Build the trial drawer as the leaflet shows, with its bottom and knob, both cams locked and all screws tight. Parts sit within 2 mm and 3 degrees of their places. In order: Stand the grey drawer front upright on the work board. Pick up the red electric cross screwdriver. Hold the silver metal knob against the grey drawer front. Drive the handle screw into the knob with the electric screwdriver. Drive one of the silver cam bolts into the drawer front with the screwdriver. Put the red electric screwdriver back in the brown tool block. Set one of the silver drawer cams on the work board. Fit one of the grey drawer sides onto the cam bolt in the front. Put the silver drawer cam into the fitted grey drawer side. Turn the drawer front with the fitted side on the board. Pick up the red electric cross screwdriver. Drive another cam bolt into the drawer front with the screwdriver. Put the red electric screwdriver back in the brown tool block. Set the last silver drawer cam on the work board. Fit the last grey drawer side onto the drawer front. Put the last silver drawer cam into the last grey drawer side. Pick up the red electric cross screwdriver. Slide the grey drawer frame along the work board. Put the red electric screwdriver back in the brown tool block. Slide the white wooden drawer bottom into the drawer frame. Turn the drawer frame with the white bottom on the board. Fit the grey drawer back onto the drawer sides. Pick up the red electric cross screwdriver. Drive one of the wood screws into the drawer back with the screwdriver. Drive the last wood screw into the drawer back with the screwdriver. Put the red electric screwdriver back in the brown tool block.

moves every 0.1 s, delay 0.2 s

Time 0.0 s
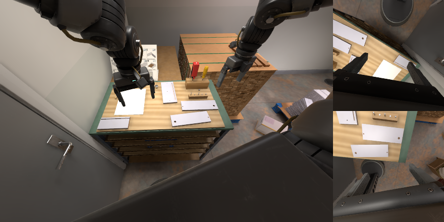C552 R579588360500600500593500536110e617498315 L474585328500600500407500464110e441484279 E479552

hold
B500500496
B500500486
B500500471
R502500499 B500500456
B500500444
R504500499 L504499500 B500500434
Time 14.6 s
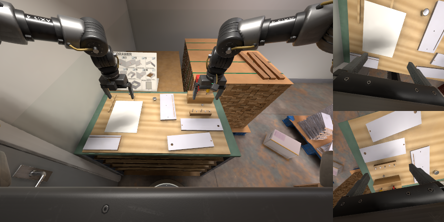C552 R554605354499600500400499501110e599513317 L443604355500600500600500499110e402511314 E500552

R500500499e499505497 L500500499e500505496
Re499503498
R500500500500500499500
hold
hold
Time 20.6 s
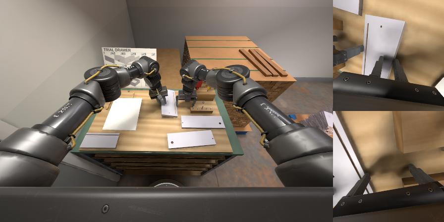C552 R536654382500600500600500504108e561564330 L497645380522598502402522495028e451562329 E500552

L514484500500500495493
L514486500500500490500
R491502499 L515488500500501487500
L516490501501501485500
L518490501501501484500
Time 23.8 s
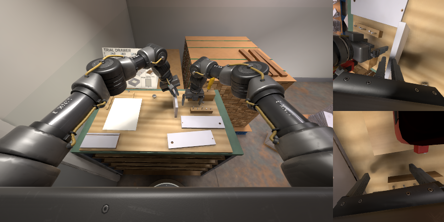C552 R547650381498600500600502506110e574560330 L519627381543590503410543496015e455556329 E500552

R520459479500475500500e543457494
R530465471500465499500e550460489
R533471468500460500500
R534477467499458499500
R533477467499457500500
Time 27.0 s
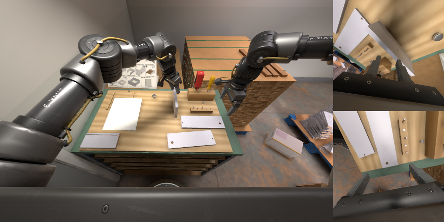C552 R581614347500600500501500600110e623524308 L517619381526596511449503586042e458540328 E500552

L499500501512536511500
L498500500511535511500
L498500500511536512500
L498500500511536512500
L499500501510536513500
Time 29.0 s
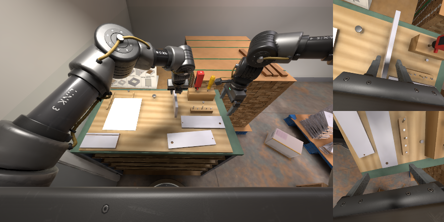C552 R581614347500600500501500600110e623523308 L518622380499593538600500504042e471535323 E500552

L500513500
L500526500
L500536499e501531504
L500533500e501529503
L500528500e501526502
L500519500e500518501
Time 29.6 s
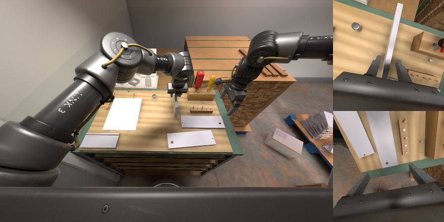C552 R581614347500600500501500600110e623523307 L518633380499593537600500504042e471544324 E500552

L500510500500500500500
hold
hold
L499500499500500500460
L499500499500500500460
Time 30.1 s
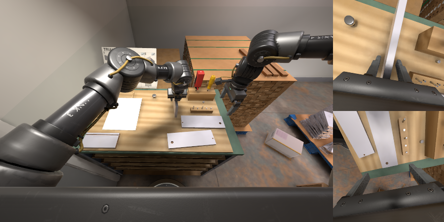C552 R581613347500600500501500600110e623523307 L518638380499593537600500504042e472548324 E500552

L499499500500500500460
L500499500
hold
hold
hold
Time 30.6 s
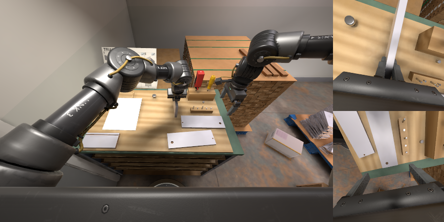C552 R581614347500600500501500600110e623523307 L518638380499593537600500504016e472548324 E500552

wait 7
L498489499e495496502
L495481496500501500500e485492505
L483481489500502500500e469485509
L470489479500504500500e455485512
L460495473500505500500e446486512
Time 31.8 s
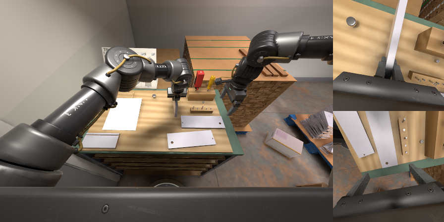C552 R581614347500600500501500600110e623524307 L517634379499593537600500503016e466546326 E500552

L458497472500505500500e446489509
L458499472500505500500e451492506
L459500472500505500500e452492503
L459500471500506500500e454493501
L459500471500506500500e453492498
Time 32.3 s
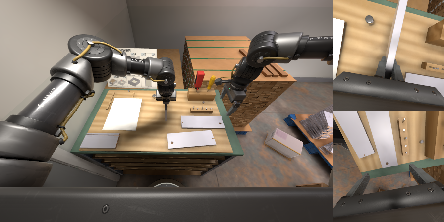C552 R581614347500600500501500600110e623523307 L499632367502593538600500495016e442541330 E500552

L458500471500505500500
L458500471500505500500
L459500472500505500500
L462501474500505500500
L472509481
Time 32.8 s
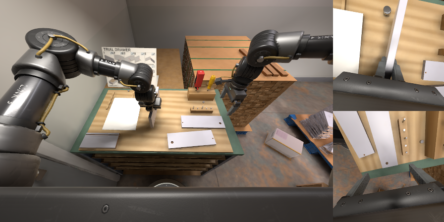C552 R581613347500600500501500600110e623523307 L480632354506593538599500486016e420538328 E500552

L484515489500502501500
L494516495
L499510499
L501504500
hold
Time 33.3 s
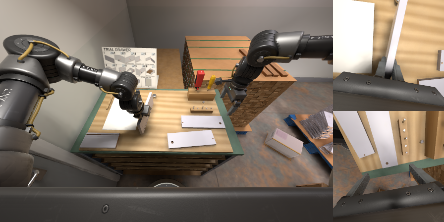C552 R581613347500600500501500600110e623523307 L470637347507593537598500482016e413542327 E500552

hold
hold
hold
R494499511503509503462 L500501500500500500510
R487499522507519507500 L500501500500500500506
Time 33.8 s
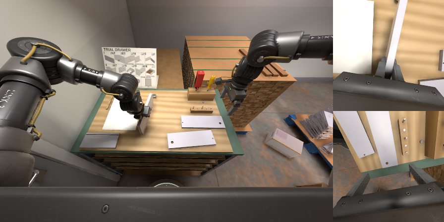C552 R581613347500600500501500600110e623523308 L470638348507593537598500482016e413542327 E500552

R481498533510529510500
R479498539512533512500e503510502 L500501500500500500525
R478497543513535513500e500510504
R478497543514536513500e499512505 L500497500
R478497542514537513500e496513507 L499484500
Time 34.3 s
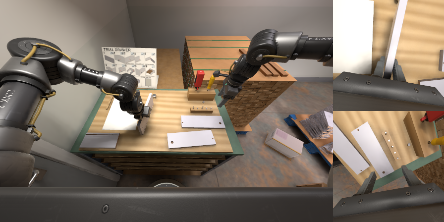C552 R574613359490598515538490592072e624527309 L470638348507593537598500482026e413543327 E500552

R479497543514537513500e493514509 L500469500
R479496543514537514500e488514512 L500459500
R480496543514536513500e482513515 L500461499
R481496542515536513500e477512517 L500473499
R481496541514536512500e471512519
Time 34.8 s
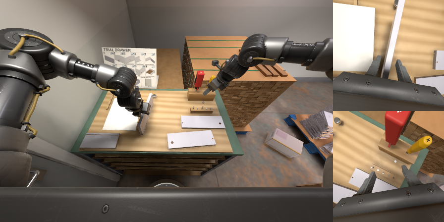C552 R564612379487589543585487551072e619534314 L470627348507593537598500482042e412533325 E500552

R483497536512531511500e470510518 L499498500
R487497529510525509500 L499500501
R493498517507515505500
hold
hold
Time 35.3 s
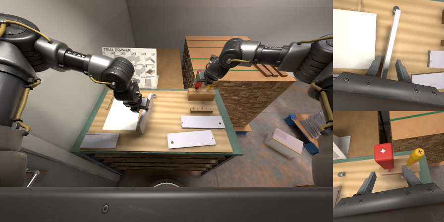C552 R557611396500578563600499502072e607538321 L470622347507593537598500482042e412530324 E500552

hold
R500500500
hold
hold
L500501500
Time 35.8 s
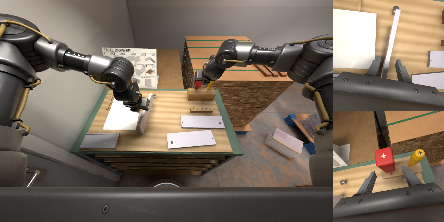C552 R556610397501577564600500499072e606538322 L470622348506593537598500482042e411530324 E500552

L500501500
hold
hold
R501507510
R502514519
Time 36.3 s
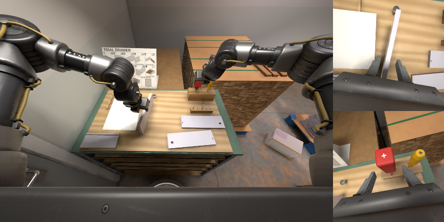C552 R556610397501577564600500499072e606538322 L470623348506593537598500482042e411530324 E500552

R502519525500501501500
R501519525
R500516521
R501511515
R500505507
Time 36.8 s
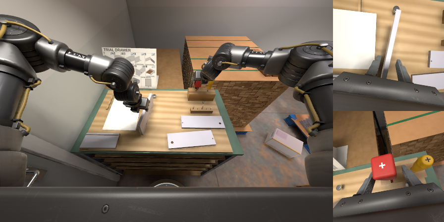C552 R557617406501577564600500498072e601545324 L470623348506593537598500482042e411530324 E500552

R500502502
hold
R500500500500500500460
R500500500500500500460
R500500500500500500460
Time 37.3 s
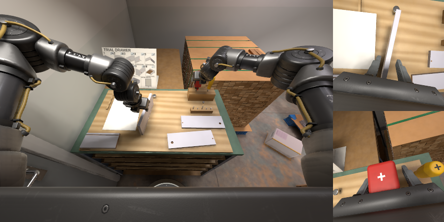C552 R557619409501577564600500499072e600546325 L470623348507593537598500482042e411530325 E500552

R500500500500500500460
R500500500500500500460
R500500500500500500490
R500500500500500500490
R500500500500500500490
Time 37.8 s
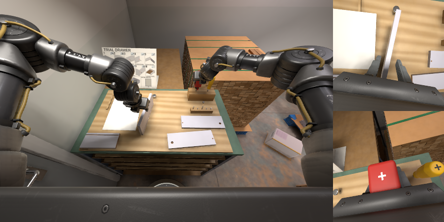C552 R557619409501577564600500499042e600546325 L470623348507593537598500482042e411530324 E500552

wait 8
R500487499e500488499 L501495514498502499510
R500474499 L502490528495504497500
R500459500 L503484542493505496500
R499454499 L503482547492506496500e498495498
R499455499 L504482552492507495500e507496501
R501462497500499500500 L506483553492509494500
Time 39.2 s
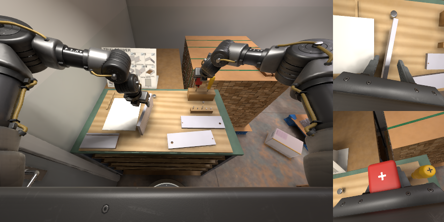C552 R557610409501577564600500499042e601538324 L471619359511595530597496477052e409530323 E500552

R506475488500493500500 L508487554493511492500
R512485477500485500500 L508492556495513490500
R519497463500477500500e558498470 L509499556498517487500
R523502454500471501500e567503461 L510505555502521485500
R526507449500468501500e567510456 L511514551508525484500
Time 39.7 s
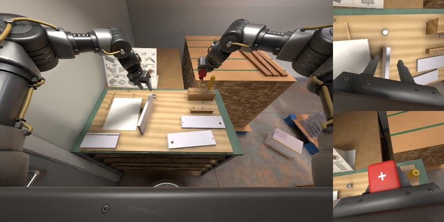C552 R560596403493577564599500510042e613532317 L474613384527595515591480462052e419533326 E500552

R525507448500468501500e560512454 L511523546514527484500
R524507448500468500500 L509533535520528485500
R522508450500469500500 L508540524523528487500
R516514463500477500500 L506548509526527490500
R508521479499487500500 L506551499526525493500
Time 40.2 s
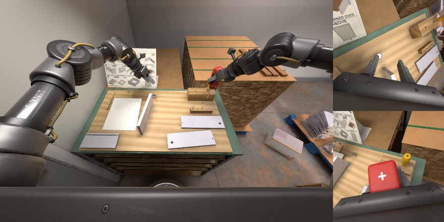C552 R571600380463577553582500557042e639537296 L478622405555583513559472425052e431553330 E500552

R502521491499495500500 L505548493523521494500
R500514498 L504540493517516496500
L501524495510509498500
L501510496505504499500
hold
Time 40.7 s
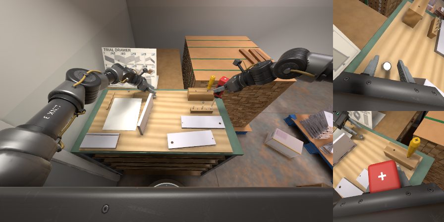C552 R575608372455577545572501570042e644542292 L481643405568571517527498404052e427569328 E500552

R500499498
hold
hold
R501500500 L500512499
R502502499 L500522498499499500500
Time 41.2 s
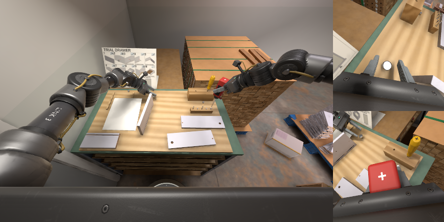C552 R575608372455577546572501570042e643542292 L481644405569570518525500403052e426570328 E500552

R502503499 L500525497
R501504499 L499518500
hold
L499504500
hold
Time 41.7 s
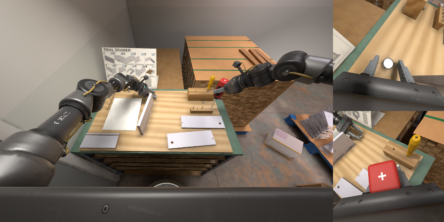C552 R575609372455577546572501570042e643543292 L481653404569571518525499403052e432578326 E500552

L500500499500500500460
L500500499500500500460
R500499500 L500500500500500500460
L500500500500500500462
hold
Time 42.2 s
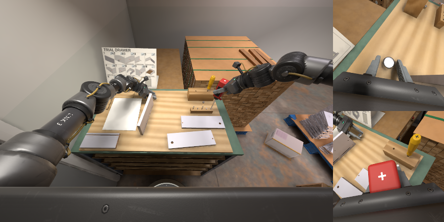C552 R575610372455577546572501570042e644543292 L481653404569571518526499403031e432578326 E500552

hold
L500499499
hold
hold
hold
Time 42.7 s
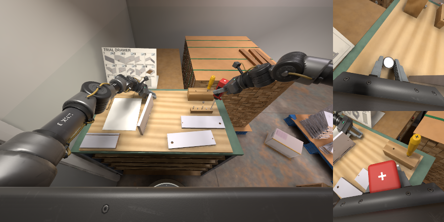C552 R575610372455577546572501570042e644543292 L481653404569571518526499403030e432578326 E500552

hold
hold
R500498499 L500499499
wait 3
R500500499
R500502499
R500504499
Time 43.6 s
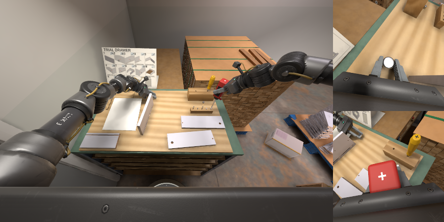C552 R575609372455577546572501570042e644543292 L481653404569571518526499403030e432578326 E500552

R500504499 L500499499
hold
R500503499
hold
L500500501
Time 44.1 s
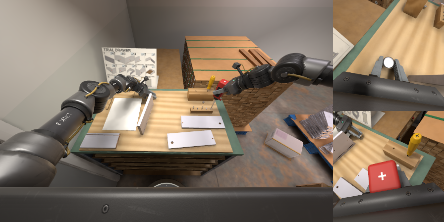C552 R575610372455577546572500570042e644544292 L481653404569570518526499403030e432578327 E500552

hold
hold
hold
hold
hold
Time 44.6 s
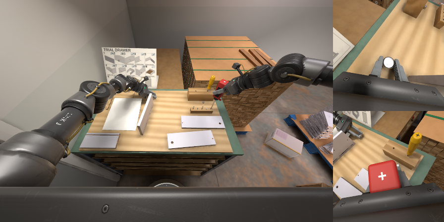C552 R575611372455577546572501570042e644544292 L481653404569571518526499403030e432578327 E500552

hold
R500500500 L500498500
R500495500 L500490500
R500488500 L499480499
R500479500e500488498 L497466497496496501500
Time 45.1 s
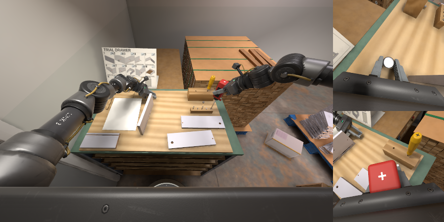C552 R575611372455577546572501570042e644544292 L481652404569571518526499403030e431577327 E500552

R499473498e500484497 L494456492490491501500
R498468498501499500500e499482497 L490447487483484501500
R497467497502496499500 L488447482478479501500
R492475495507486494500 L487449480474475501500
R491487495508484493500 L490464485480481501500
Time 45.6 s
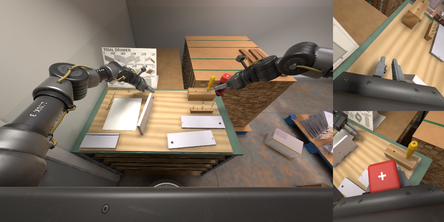C552 R575599372454576546571500571042e644537291 L478631400565575517543483411005e416556328 E500552

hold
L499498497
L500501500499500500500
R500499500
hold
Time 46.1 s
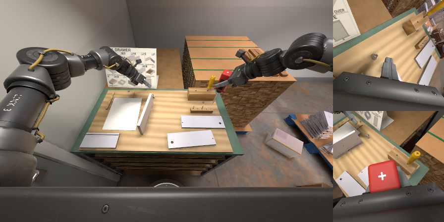C552 R573596371453576544560491580042e643535291 L476622396561578514557468424000e412548327 E500552

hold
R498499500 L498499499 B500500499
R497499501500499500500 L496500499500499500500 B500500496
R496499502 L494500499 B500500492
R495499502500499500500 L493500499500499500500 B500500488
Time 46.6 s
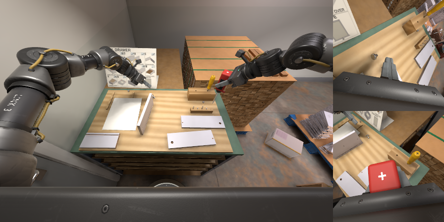C552 R572596371452576544559491580042e643535292 L475622396561578514558468425000e411548326 E500552

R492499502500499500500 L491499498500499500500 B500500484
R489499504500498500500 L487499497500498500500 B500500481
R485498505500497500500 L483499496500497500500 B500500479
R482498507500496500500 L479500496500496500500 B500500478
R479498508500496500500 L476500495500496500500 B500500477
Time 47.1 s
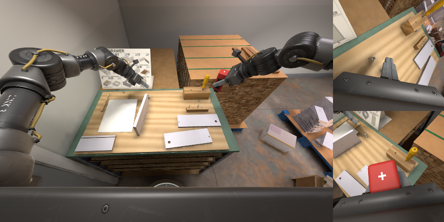C552 R568596373451576543557491582042e640535295 L470622395561578516560468426000e406548325 E500552

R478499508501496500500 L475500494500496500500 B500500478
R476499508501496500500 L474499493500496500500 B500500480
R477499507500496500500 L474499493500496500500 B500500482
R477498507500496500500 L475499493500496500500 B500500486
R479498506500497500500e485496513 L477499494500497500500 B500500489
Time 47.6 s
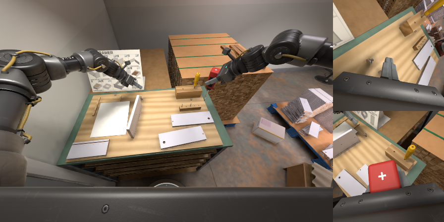C552 R556596377448576539551491586042e633535303 L457622393559578520565469431000e395547320 E500552

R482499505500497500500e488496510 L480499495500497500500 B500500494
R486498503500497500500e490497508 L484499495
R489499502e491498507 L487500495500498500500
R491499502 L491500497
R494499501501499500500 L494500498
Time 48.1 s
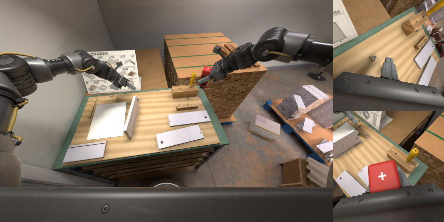C552 R550595379447576537547491588042e628534307 L450622390558578523568469433000e389547317 E500552

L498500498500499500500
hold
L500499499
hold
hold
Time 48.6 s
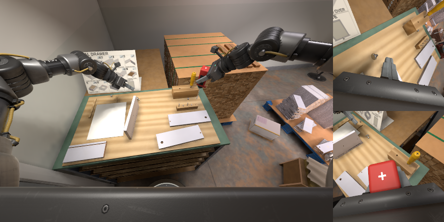C552 R548596380446576537546490588042e627533308 L448622390558578523569469434000e387547316 E500552

hold
R500499500
R500499499 L500500499500500500540
L500502501497493500540
L500506503493484500540
L499510504488475499531
L499513505485469499500
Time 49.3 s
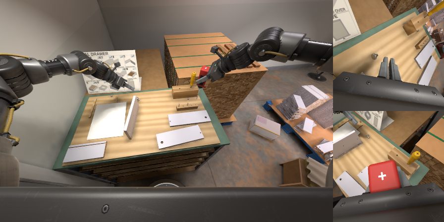C552 R548596380446576537546490588042e627534308 L448623390557578525572467439021e387548316 E500552

L499514506484465499500
L500514506484464500500
L499514505484465500500
L499515504484465500500
L499515504483464500500
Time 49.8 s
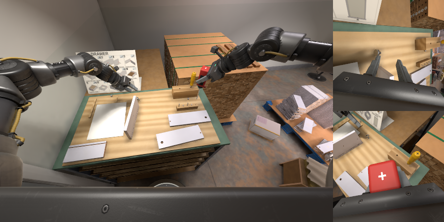C552 R548596380446576537546490588042e627534308 L448629393543585531590457492044e391552318 E500552

L499515504483464500500
L499514504484465499500
L499514504484464499500
L499515503484464500500
L500514502483465500500
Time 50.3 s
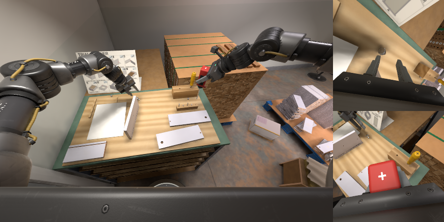C552 R548596380446576537546490588042e627534308 L447637395525593526573464559044e403556324 E500552

L500514502483465500500
L501515501483465500500e563508512
L501514501485469500500e568508508
L501509502489475500500e568513504
L500503502493483500500e550514500
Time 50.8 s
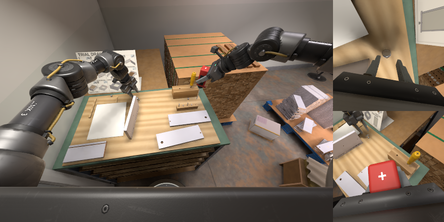C552 R548596380446576537546490588042e627534308 L447644396516598512532484593044e429560330 E500552

R500498499 L500500501497491500500
hold
hold
hold
hold
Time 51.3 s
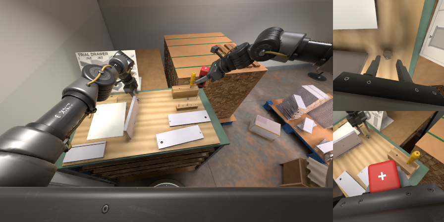C552 R548596380446576537546490588042e627534308 L447645397514599506512492599044e441564330 E500552

hold
L501500500
hold
hold
hold
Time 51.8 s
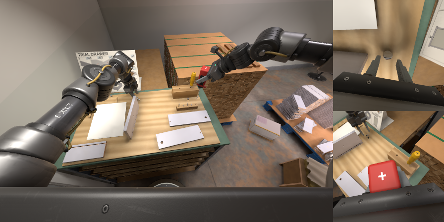C552 R548596380446576537546490588042e627534308 L447645397514599506512492599044e441564330 E500552

hold
L500511499500495501500
L499522499500491501500
L499526498500492501500
L499518500500496500500
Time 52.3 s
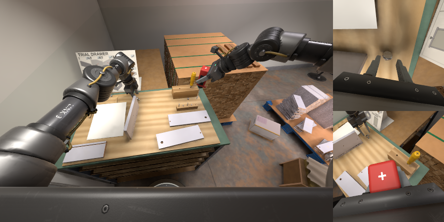C552 R548596380446576537546490588042e627534308 L448649397513599507507492599044e442567329 E500552

L500510500
hold
hold
L500500500500500500460
L500500500500500500460
